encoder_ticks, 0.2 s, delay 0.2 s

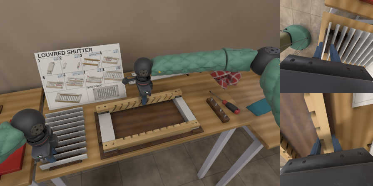R joints 96 29 -98 103 -87 83 -16, 744 -9 63, 0 0 -100, 100 -1 0, 34. L joints 117 81 -116 132 93 -87 -41, 537 417 90, 0 0 -100, 100 -1 0, 24. Torso joints 596. Base. Camera 139 194 736, 68 -21 -70, -29 -96 1
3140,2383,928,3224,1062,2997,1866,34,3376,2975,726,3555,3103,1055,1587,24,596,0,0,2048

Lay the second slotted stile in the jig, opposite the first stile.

3141,2384,928,3224,1063,2997,1865,0,3359,2982,721,3551,3082,1064,1578,16,596,0,0,2048
